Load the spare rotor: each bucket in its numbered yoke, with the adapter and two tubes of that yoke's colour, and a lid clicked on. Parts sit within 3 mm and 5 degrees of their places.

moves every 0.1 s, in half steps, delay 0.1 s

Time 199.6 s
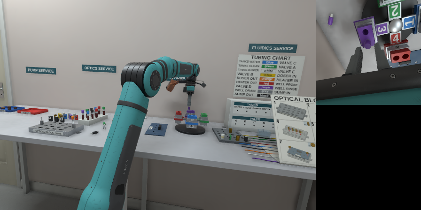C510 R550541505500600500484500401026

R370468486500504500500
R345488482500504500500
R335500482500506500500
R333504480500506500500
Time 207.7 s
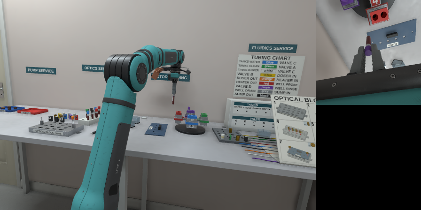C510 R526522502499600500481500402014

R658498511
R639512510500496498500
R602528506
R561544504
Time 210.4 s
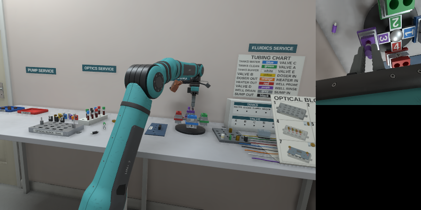C510 R556542504500600500484500401014

hold
hold
hold
hold
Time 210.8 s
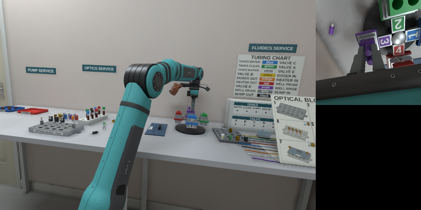C510 R556547504500600500484500401014

R500498498
hold
R500500500
hold
hold
R500500498500500500512
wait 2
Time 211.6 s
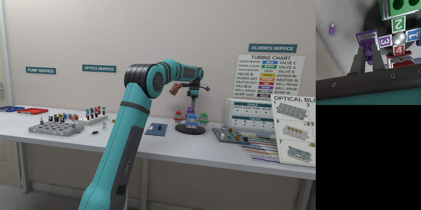C510 R556547504500600500484500401018

hold
R498480498
R498456498
R484434499
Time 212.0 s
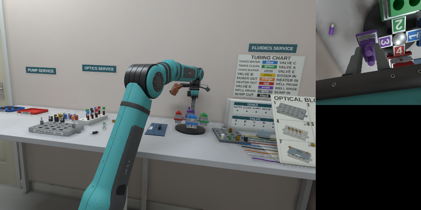C510 R557547504500600499484499401026

R456426501500502500500
R415438503
R374460508500504500500
R343482509500504500500
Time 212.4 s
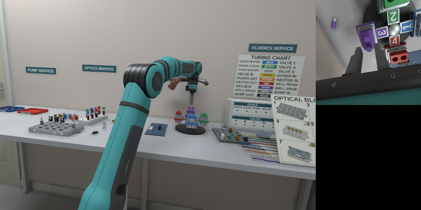C510 R553538505500600500484500401026

R328498511500506500500
R321504510502506500500
R321506510502506500500
R319506510502508502500
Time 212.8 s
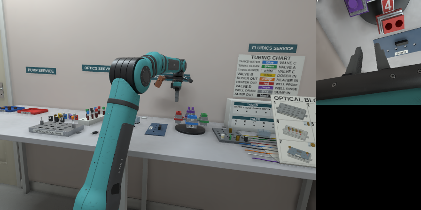C510 R525536507501600499481500402026

R319508510500508502500
R320508512500508502500
R320508512500508502500
R320508512500508502500
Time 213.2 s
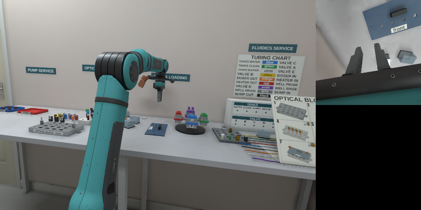C510 R496537509501600500477500403026

R319508510500508502500
R319508510500508502500
R317506511500508502500
R318506513502508502500
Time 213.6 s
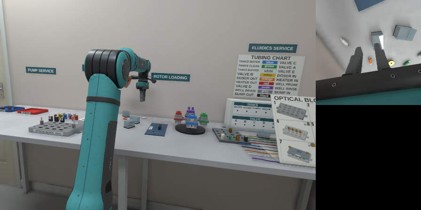C510 R468539511501600499472500404026

R318508513502508502500
R320508512502508502500
R320508512500508502500
R320508512
